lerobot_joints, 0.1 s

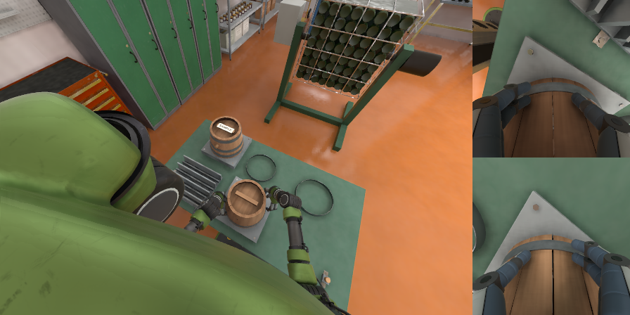R joints -25 -7 88 30 -47 151, 397 2 71, -13 16 -98, -72 -69 -2, 62, tips 0 -40 146, 12 39 147, -12 39 147. L joints -5 -41 109 -26 -30 -126, 251 208 69, 10 -17 -98, 89 45 2, 62, tips 0 40 146, 12 -39 146, -12 -39 147. Torso joints 784. Base. Camera 89 33 1004, 44 25 -86, 50 -87 0
{"right_j1.pos": -25.0, "right_j2.pos": -6.9, "right_j3.pos": 87.8, "right_j4.pos": 29.8, "right_j5.pos": -47.1, "right_j6.pos": 151.3, "right_grip.pos": 49, "right_thumb_x.pos": 0.0, "right_thumb_y.pos": -40.5, "right_thumb_z.pos": 145.8, "right_index_x.pos": 11.5, "right_index_y.pos": 38.8, "right_index_z.pos": 146.5, "right_middle_x.pos": -11.5, "right_middle_y.pos": 39.1, "right_middle_z.pos": 146.8, "left_j1.pos": -5.1, "left_j2.pos": -41.2, "left_j3.pos": 109.4, "left_j4.pos": -25.9, "left_j5.pos": -29.9, "left_j6.pos": -126.3, "left_grip.pos": 49, "left_thumb_x.pos": 0.0, "left_thumb_y.pos": 40.2, "left_thumb_z.pos": 145.6, "left_index_x.pos": 11.5, "left_index_y.pos": -39.0, "left_index_z.pos": 146.2, "left_middle_x.pos": -11.5, "left_middle_y.pos": -39.2, "left_middle_z.pos": 146.6, "t1.pos": 783.9, "forward.pos": 0.0, "left.pos": 0.0, "turn_left.pos": 0.0}

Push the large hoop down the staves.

{"right_j1.pos": -25.6, "right_j2.pos": -6.5, "right_j3.pos": 85.7, "right_j4.pos": 30.3, "right_j5.pos": -45.3, "right_j6.pos": 150.9, "right_grip.pos": 49, "right_thumb_x.pos": 0.0, "right_thumb_y.pos": -40.9, "right_thumb_z.pos": 146.2, "right_index_x.pos": 11.5, "right_index_y.pos": 39.6, "right_index_z.pos": 146.5, "right_middle_x.pos": -11.5, "right_middle_y.pos": 38.9, "right_middle_z.pos": 146.7, "left_j1.pos": -7.4, "left_j2.pos": -40.1, "left_j3.pos": 107.3, "left_j4.pos": -29.2, "left_j5.pos": -29.9, "left_j6.pos": -121.4, "left_grip.pos": 50, "left_thumb_x.pos": 0.0, "left_thumb_y.pos": 40.5, "left_thumb_z.pos": 145.7, "left_index_x.pos": 11.5, "left_index_y.pos": -39.4, "left_index_z.pos": 146.3, "left_middle_x.pos": -11.5, "left_middle_y.pos": -39.7, "left_middle_z.pos": 146.7, "t1.pos": 783.8, "forward.pos": 0.0, "left.pos": 0.0, "turn_left.pos": 0.0}
